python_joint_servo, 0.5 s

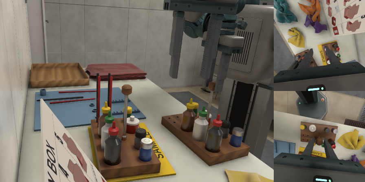R joints 146 -10 -125 118 -37 40 98, 372 93 202, 0 -1 -100, 27 96 -1, 41. L joints 124 30 -115 85 -61 86 -73, 652 203 308, 1 0 -100, 86 -50 0, 57. Torso joints 655. Base. Camera 1044 499 429, -61 -72 -34, -77 63 7
right.servo_j([2.550, -0.180, -2.174, 2.064, -0.637, 0.693, 1.713])
right.gripper.move(0.041)
left.servo_j([2.165, 0.529, -2.012, 1.490, -1.067, 1.507, -1.268])
left.gripper.move(0.057)
torso.move(0.655)
base.move(0.000, 0.000, 0.000)

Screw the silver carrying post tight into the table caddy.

right.servo_j([2.305, -0.046, -1.958, 2.067, -0.998, 0.942, 0.780])
left.servo_j([2.166, 0.530, -2.012, 1.492, -1.067, 1.507, -1.267])
